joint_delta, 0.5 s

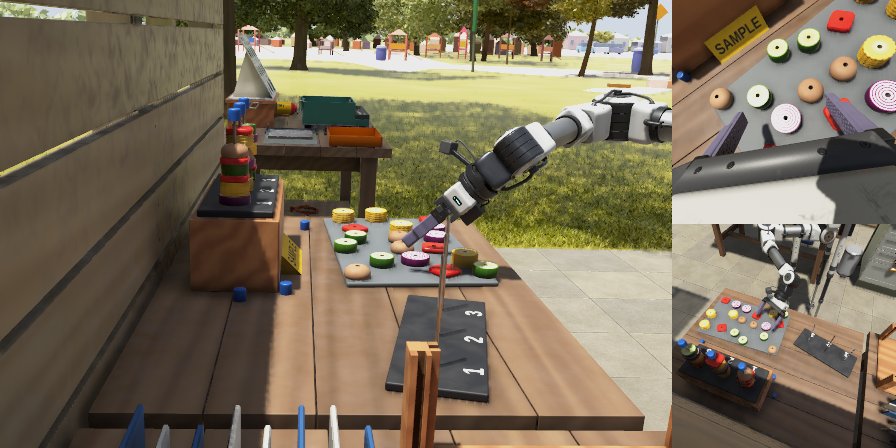R joints 78 92 -95 109 -134 75 82, 791 -298 69, 51 -48 -71, -68 -73 0, 110. Torso joints 570. Base. Camera 1359 780 403, -34 -90 -26, -94 34 3

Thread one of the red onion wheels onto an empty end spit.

R500499498500498499501458 B500500500
